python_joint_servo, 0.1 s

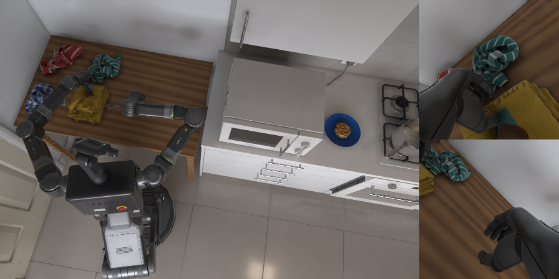R joints 113 43 -87 123 66 -92 84, 486 -133 952, 5 0 -100, 99 -10 5, 30, tips 15 24 124, 21 69 125, 4 69 125, -12 69 122, -27 72 109. L joints 90 30 -76 74 61 -62 29, 691 143 843, 3 0 -100, -96 27 -3, 34, tips 15 -22 124, 21 -71 125, 4 -71 126, -13 -71 122, -27 -73 109. Torso joints 179. Base. Camera -274 -377 2441, 33 -8 -94, -11 -99 5
right.servo_j([1.978, 0.750, -1.510, 2.151, 1.145, -1.600, 1.473])
right.gripper.move(0.030)
right.move_thumb(0.015, 0.024, 0.124)
right.move_index(0.021, 0.069, 0.125)
right.move_middle(0.004, 0.069, 0.125)
right.move_ring(-0.012, 0.069, 0.122)
right.move_little(-0.027, 0.072, 0.109)
left.servo_j([1.576, 0.531, -1.329, 1.284, 1.068, -1.074, 0.514])
left.gripper.move(0.034)
left.move_thumb(0.015, -0.022, 0.124)
left.move_index(0.021, -0.071, 0.125)
left.move_middle(0.004, -0.071, 0.126)
left.move_ring(-0.013, -0.071, 0.122)
left.move_little(-0.027, -0.073, 0.109)
torso.move(0.179)
base.move(0.000, 0.000, 0.000)

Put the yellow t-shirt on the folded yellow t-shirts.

right.move_ring(-0.013, 0.069, 0.122)
right.move_little(-0.028, 0.071, 0.109)
left.servo_j([1.578, 0.524, -1.328, 1.270, 1.071, -1.073, 0.507])
left.move_thumb(0.015, -0.022, 0.125)
left.move_ring(-0.012, -0.071, 0.122)
